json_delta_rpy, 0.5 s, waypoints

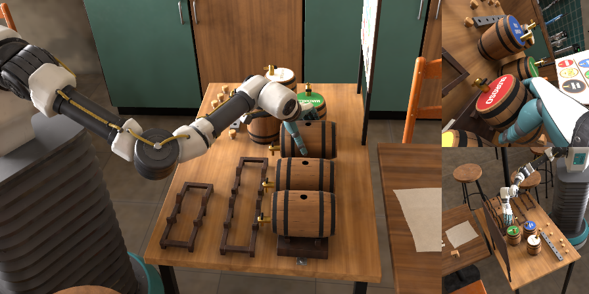R 510 -597 122, 19 -34 -92, 86 51 -1, 96, tips 16 -14 122, 21 106 123, 5 105 126, -12 104 122, -28 100 104. Base. Camera -407 -1150 918, 58 55 -60, 63 -77 -10

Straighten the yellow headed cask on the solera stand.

{"arm": {"position": {"x": -0.6, "y": 1.8, "z": -25.7}, "rotation": {"roll": 1.6, "pitch": 1.3, "yaw": -0.5}, "grip": 0.94, "thumb": {"thumb_x": -4.1, "thumb_y": 52.9, "thumb_z": -1.9}, "index": {"index_x": -2.0, "index_y": -35.2, "index_z": 4.1}, "middle": {"middle_x": 0.9, "middle_y": -26.1, "middle_z": -0.9}, "ring": {"ring_x": 1.3, "ring_y": -14.3, "ring_z": 2.1}}, "base": {"forward": -0.1, "left": 0.0, "turn_left": 0.0}}
